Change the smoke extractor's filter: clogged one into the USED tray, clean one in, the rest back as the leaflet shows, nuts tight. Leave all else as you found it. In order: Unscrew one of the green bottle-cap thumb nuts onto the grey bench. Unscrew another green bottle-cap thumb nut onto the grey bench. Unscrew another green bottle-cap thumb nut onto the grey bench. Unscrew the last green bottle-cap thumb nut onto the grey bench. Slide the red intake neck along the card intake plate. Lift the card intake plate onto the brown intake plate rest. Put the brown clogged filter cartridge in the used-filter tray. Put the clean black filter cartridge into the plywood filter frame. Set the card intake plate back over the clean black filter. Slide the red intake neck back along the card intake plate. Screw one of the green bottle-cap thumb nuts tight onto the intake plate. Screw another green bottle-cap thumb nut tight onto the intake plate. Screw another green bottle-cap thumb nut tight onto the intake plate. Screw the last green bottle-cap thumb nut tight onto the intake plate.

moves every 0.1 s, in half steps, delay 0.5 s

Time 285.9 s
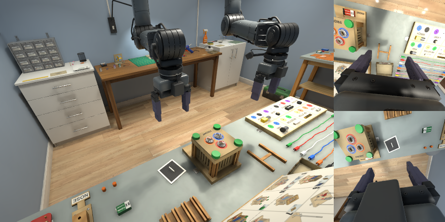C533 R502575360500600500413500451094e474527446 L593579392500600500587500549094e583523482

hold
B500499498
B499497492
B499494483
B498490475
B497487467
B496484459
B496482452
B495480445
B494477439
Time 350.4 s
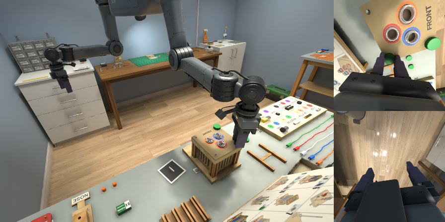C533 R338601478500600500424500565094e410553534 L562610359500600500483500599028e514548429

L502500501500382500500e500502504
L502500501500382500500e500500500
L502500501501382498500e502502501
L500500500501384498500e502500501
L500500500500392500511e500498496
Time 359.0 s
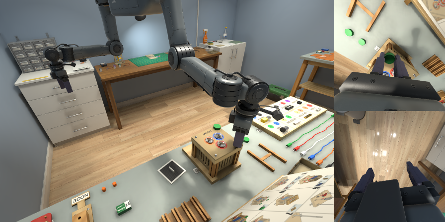C533 R338601478500600500424500565094e410553534 L562609359500600500448500415028e514545421

L500500500500550500500
L500500500500594500500
L500500500500614500500
L500500500498618499500
L500500500498618499500
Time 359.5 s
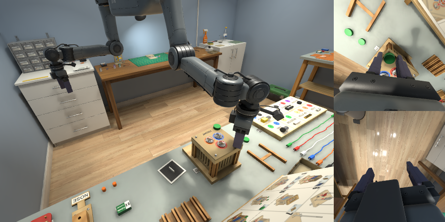C533 R338601478500600500424500565094e410553534 L562609359500600500447500415039e514545421

L500500500500616500500
L500500500500616500500
L500500500499616502500
L500500500499616502500
L500500500500616500500
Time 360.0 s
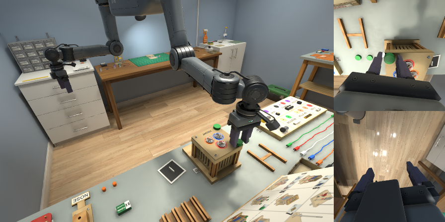C533 R338601478500600500424500565094e410553534 L562610359500600500400500491039e514548430

L500500500500618500500
L500500500500618500500
L501500498499616502500
L501500498499616502500
L500500500500618500500
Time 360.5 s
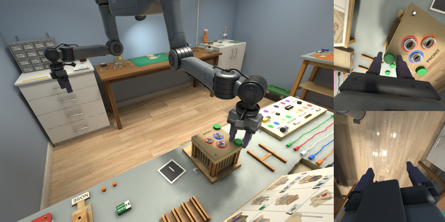C533 R338601478500600500424500565094e410553534 L562609359500600500448500585039e514549435

L500500500498618499500
L500500500500616500500e513496491
L500498500500616500500
L501498498500618500500
L498502499502618501500
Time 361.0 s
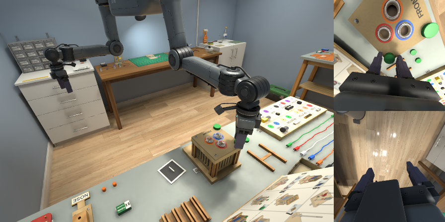C533 R338601478500600500424500565094e410553534 L562610359500600500554500584039e515549436

L500500500502616501500
L502500501500616500500
L500500500499616502500
L499500502502618501500
L500500500500618500500e521492493
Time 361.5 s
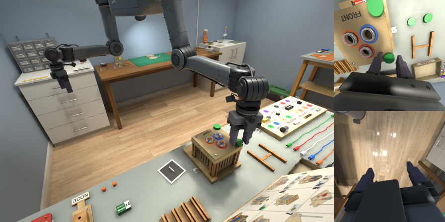C533 R338601478500600500424500565094e410553534 L562609359501600500599499488039e519548433

L500500500500616500500e503498499
L497500501500616500500e496500500
L498500499500616500500e498498499
L501500498500616500500e498500499
L500500500500610500480e501500498
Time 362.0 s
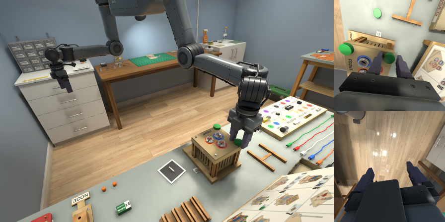C533 R338601478500600500424500565094e410553534 L562609359501600500532500405039e526545430

L500500500500568500500
L502500501500524500500
hold
hold
hold
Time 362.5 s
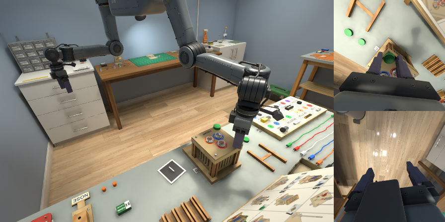C533 R338601478500600500424500565094e410553534 L562609359500600500431500428039e526545430

L500500500
hold
hold
L500500500500450500500
L500500500500400500500
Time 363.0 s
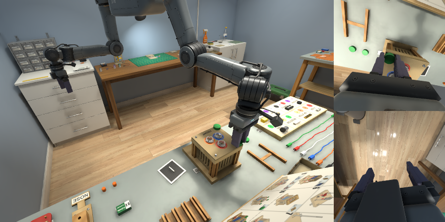C533 R338601478500600500424500565094e410553534 L562609359500600500417500444029e527545430

L500500500500384500500
L500500500500382500500
L500500500500380500500
L500500500499382502500
L500500500499382502500
L500500500500382500500
L500500500500382500500
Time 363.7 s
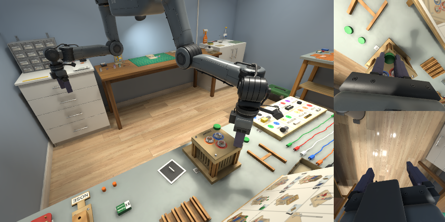C533 R338601478500600500424500565094e409553534 L562609359500600500473500404029e520548432

L501500498500382500500
L501500498500384500500
L501500498500384500500
L501500498500382500500
L501500498500382500500
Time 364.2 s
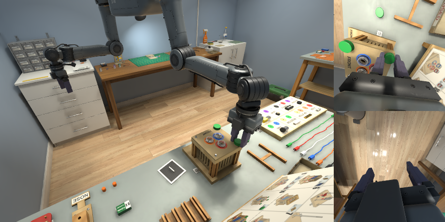C533 R338601478500600500424500565094e410553534 L562609359500600500575500434029e515549435

L501500498500384500500
L501500498500384500500
L501500498500382500500
L501500498501382498500
L503500499501384498500
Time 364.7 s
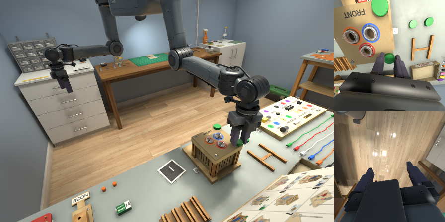C533 R338601478500600500424500565094e410553534 L562609359500600500592500539029e514550435

L503500499500384500500e505490471
L503500499500382500500
L503500499500382500500
L502500501500384500500
L502500501500384500500e497488470
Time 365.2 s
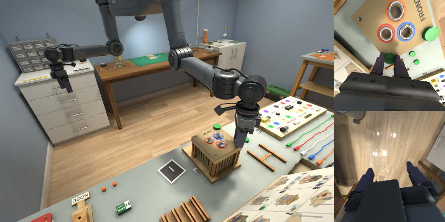C533 R338601478500600500424500565094e410553534 L562609359500600500505500600029e514549432

L500500500500382500500e500494487
L500500500500382500500e501498498
L502498501500384500500e503498499
L500500500500384500500e502500501
L500500500500382500500e500500500
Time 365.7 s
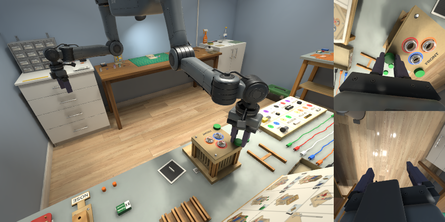C533 R338601478500600500424500565094e410553534 L562609359500600500413500549029e514546423

L499500502500390500500e499498497
L500498500500432500500
L500496500
L500494500
L500494500
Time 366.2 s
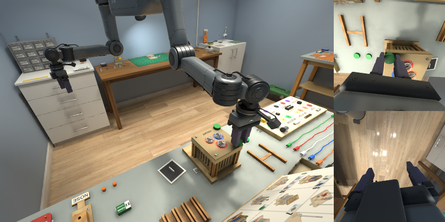C533 R338601478500600500424500565094e410553534 L562609359500600500418500443029e514545423

L500492500
L500492500e510504512
L501494498e506504512
L500498500e502502505
hold
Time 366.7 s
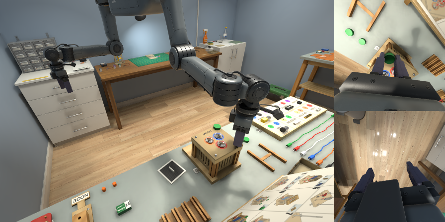C533 R338601478500600500424500565094e410552534 L562608359500600500447500415029e515545422

hold
L502488501
L502478505500506500500
L513484528500546500500e517514553
L526496557499590502500e501524576
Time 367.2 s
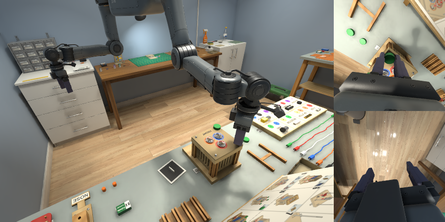C533 R338601478500600500424500565094e410552534 L562607359500600500447500415029e517545424

L534502581499610502500e488524581
L540500588500612500500
L541500589500612500500
L542500592500614500500
L540502591500614500500
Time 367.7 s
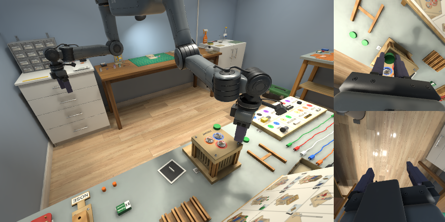C533 R338601478500600500424500565094e410553534 L564604363500600500428500430029e520548434

L540510588500612500500
L535536575500612500500
L528564558500612500500
L517584539500614500500
L512592526499614497500
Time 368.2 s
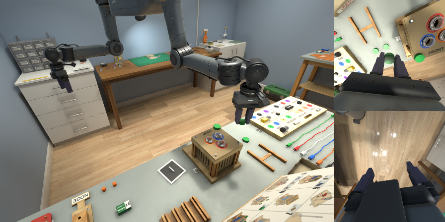C533 R338601478500600500424500565094e410553534 L575604387500600500405500530029e513552451

L506594514499614497500
L504588506500612500500
L502570501500612500500e547494523
L502550501498604499500
L499534502497564501500
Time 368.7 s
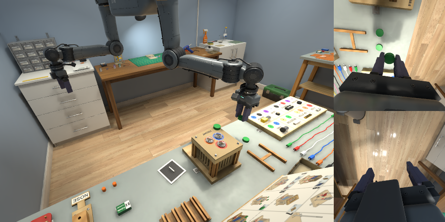C533 R338601478500600500424500565094e410553534 L583619404499600500480500598029e507552451

L498520499499522502500
L499510497
L502504501501500498510
L502502501
hold
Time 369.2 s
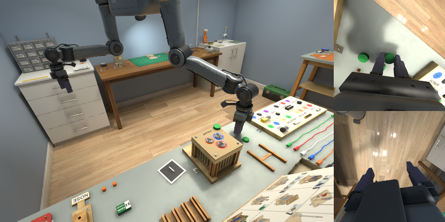C533 R338601478500600500424500565094e410552534 L584639406500600500572500569029e517551456

hold
hold
hold
L498470499500544500500
L498438499499590502500
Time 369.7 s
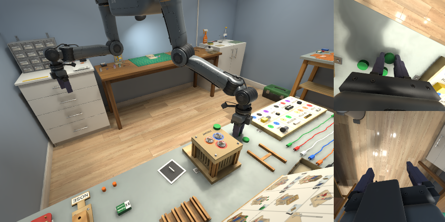C533 R338601478500600500424500565094e410552534 L583641405500600500575500566036e518551456

L498420499500606500500
L495414497500608500500
L487410494502608501500
L484410488500608500500
L474418481500606500500e443502406
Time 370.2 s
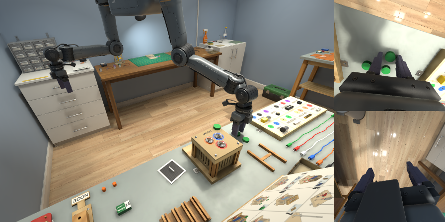C533 R338601478500600500424500565094e409552534 L583634405500600500592500538039e519551458

L461430475502604501500e423498407
L441454467502604501500e428496443
L430474457502606501500e441498480
L425490453502606501500e453500501
L422498449500606500500e463500509
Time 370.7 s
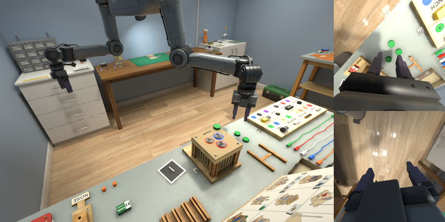C533 R339601478500600500424500565094e410552534 L580610402501600499582499442039e512551446

L425502453500608500500e472500513
L432506456500608500500e481502515
L450516467500606500500e498502517
L468524480500600500500e514504522
L485524490499566502500e519504525
